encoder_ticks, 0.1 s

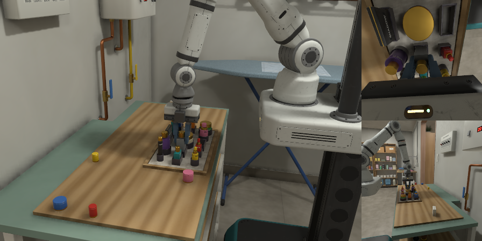R joints -25 38 128 0 15 -64, 426 174 77, 0 0 -100, -100 1 0, 25. Torso joints 527. Base. Camera 237 1168 544, 18 -91 -37, -98 -20 2
1760,2481,3499,2053,2214,1315,25,527,0,0,2048

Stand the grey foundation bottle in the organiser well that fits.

1760,2501,3496,2056,2196,1312,22,527,0,0,2048
